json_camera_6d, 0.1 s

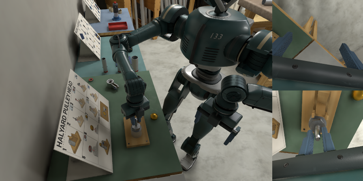R -1 137 756, 2 72 69, 86 -37 36, 20. L 274 144 611, 2 72 70, 66 52 -55, 110. Base. Camera 746, -2 -72 -69
{"right": {"position": [-0.001, 0.137, 0.756], "rotation": [-0.511, -0.588, 0.627, 0.859, -0.368, 0.355], "gripper": 0.020}, "left": {"position": [0.274, 0.144, 0.611], "rotation": [0.755, -0.469, 0.459, 0.655, 0.518, -0.550], "gripper": 0.110}, "base": [0.000, 0.000, 0.000]}

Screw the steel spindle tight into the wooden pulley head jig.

{"right": {"position": [-0.001, 0.137, 0.756], "rotation": [-0.567, -0.565, 0.600, 0.824, -0.409, 0.393], "gripper": 0.026}, "left": {"position": [0.274, 0.144, 0.611], "rotation": [0.755, -0.469, 0.459, 0.655, 0.518, -0.550], "gripper": 0.110}, "base": [0.000, 0.000, 0.000]}
